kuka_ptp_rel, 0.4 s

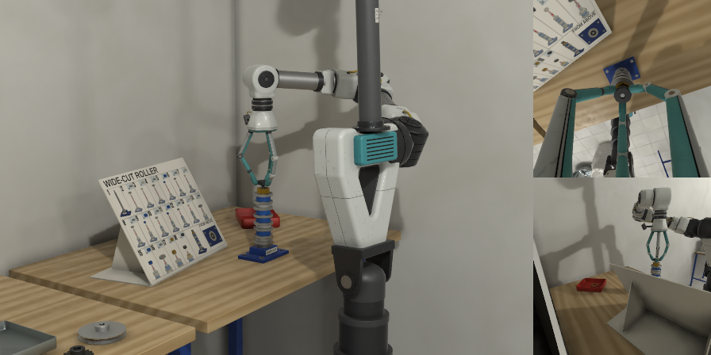R joints 116 43 -96 107 -72 95 16, 447 -115 220, 0 0 -100, -68 -73 0, 27, tips 0 -19 199, 18 10 199, -18 11 199. Torso joints 323. Base. Camera -1041 1406 606, 69 -71 -17, -72 -70 0

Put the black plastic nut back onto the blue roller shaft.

PTP_REL {A1 3.39, A2 0.07, A3 -4.60, A4 0.13, A5 1.90, A6 -2.74, A7 45.56}
GRIP(12.8)
